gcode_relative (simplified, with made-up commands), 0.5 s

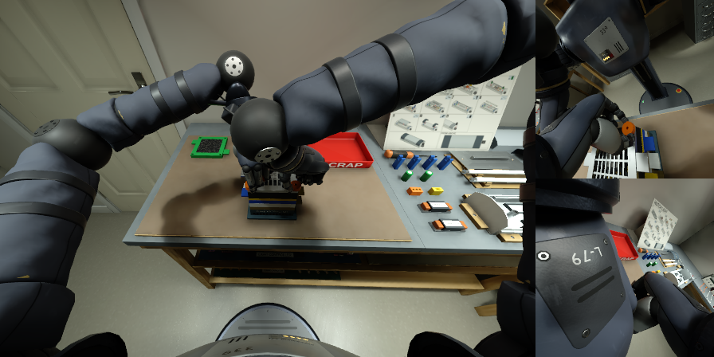R 394 -64 152, 1 -1 -100, 65 -76 1, 9, tips 15 31 124, 16 66 125, 7 43 71, -10 40 63, -21 39 57. L 397 39 153, 0 0 -100, 94 34 0, 10, tips 15 -28 124, 15 -64 125, 6 -44 73, -10 -40 65, -21 -39 59. Base. Head 0 48. Camera 129 0 466, 67 0 -74, 0 -100 0

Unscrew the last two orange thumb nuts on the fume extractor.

T1 G91 G1 X0.6 Y-0.3 Z0.6 A0.3 B0.1 C42.9 S0.0
T1 M100 (thumb) -1.8 -5.5 2.1
T1 M100 (index) -1.5 4.9 2.5
T1 M100 (middle) 0.1 0.2 -5.5
T1 M100 (ring) 0.1 0.0 -4.5
T1 M100 (little) -0.2 1.0 -3.8
T2 G91 G1 X-0.2 Y-0.6 Z-0.1 A-0.1 B-0.3 C42.9 S0.0
T2 M100 (thumb) 0.7 -5.4 -1.2
T2 M100 (index) 0.7 5.0 -1.4
T2 M100 (middle) 0.1 -0.2 -4.5
T2 M100 (ring) 0.1 0.3 -4.1
T2 M100 (little) 0.9 -1.3 -2.6
